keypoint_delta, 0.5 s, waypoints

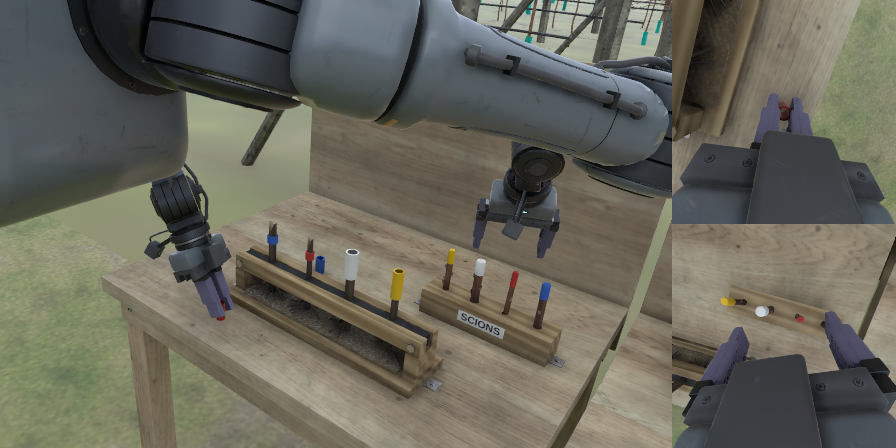R 317 430 860, 9 91 41, 97 0 -23, 94. L -170 587 858, 38 90 -20, -47 0 -88, 15. Base. Camera 627, 3 43 90, 100 -6 0

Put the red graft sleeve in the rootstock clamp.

R500500500 L578386539539469476534472467 B500500500
